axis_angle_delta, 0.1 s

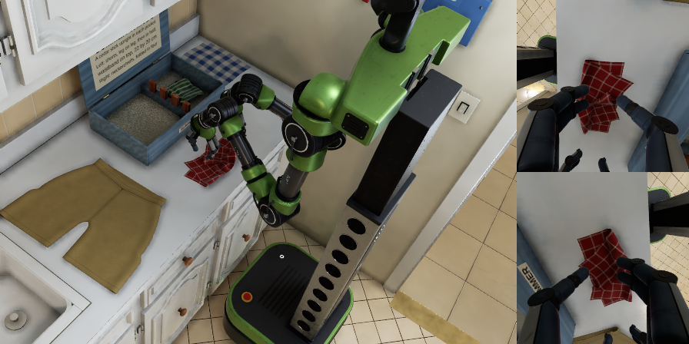R 461 1 120, -7 1 -100, -99 11 7, 39, tips 0 -28 146, 12 27 147, -12 27 147. L 455 158 124, -8 -1 -100, 99 13 -8, 39, tips 0 28 146, 12 -28 147, -12 -27 147. Base. Camera -259 1169 1539, 28 -58 -77, -79 -59 15

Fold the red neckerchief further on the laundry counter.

right position: 2.2 3.1 -2.4; rotation: 0.14 0.65 -0.75 5.4; gripper: 3.6; thumb: 0.0 0.2 0.0; index: 0.0 -0.1 0.0; middle: 0.0 -0.1 0.0
left position: 2.6 -0.6 -2.9; rotation: -0.10 0.95 -0.30 3.4; gripper: 3.7; thumb: 0.0 0.0 0.0; index: 0.0 0.1 0.0; middle: 0.0 0.1 0.0
